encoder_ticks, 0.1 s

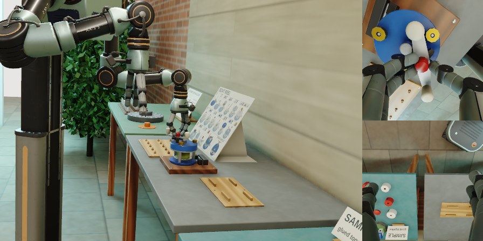R joints 0 54 125 59 -108 -91, 384 -371 349, 3 0 -100, -50 87 -1, 126, tips 0 -75 146, 12 74 147, -12 74 147. L joints -11 9 110 9 -99 58, 358 275 151, 0 0 -100, -57 -82 0, 15, tips 0 18 144, 12 -14 146, -12 -15 146. Torso joints 931. Base. Camera 738 -1454 519, -21 96 -18, 97 22 7
2050,2663,3471,2715,814,1016,126,0,-75,146,12,74,147,-12,74,147,1928,2152,3302,2151,916,2710,15,0,18,144,12,-14,146,-12,-15,146,931,0,0,2048

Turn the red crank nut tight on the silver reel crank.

2050,2662,3471,2715,814,1016,126,0,-75,146,12,74,147,-12,74,147,1931,2150,3300,2149,913,2994,14,0,17,144,12,-12,145,-12,-14,146,931,0,0,2048
